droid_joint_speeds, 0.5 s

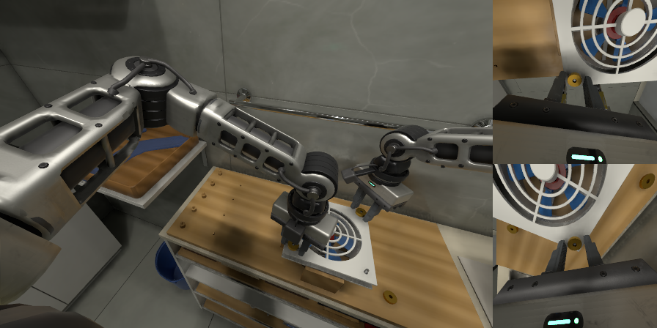R joints 102 25 -123 81 -73 65 100, 509 -148 921, 0 0 -100, 78 63 0, 33. L joints 98 13 -111 106 -88 70 -107, 358 4 919, 0 0 -100, -31 -95 0, 33. Torso joints 443. Base. Camera 120 30 1327, 73 27 -63, 35 -94 0

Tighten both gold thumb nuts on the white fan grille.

[-0.09, 0.03, 0.14, -0.01, -0.12, 0.09, -2.18, 0.70, 0.03, 0.00, -0.03, 0.01, 0.02, -0.05, 2.20, 0.70, 0.001, 0.000, 0.000, 0.000]
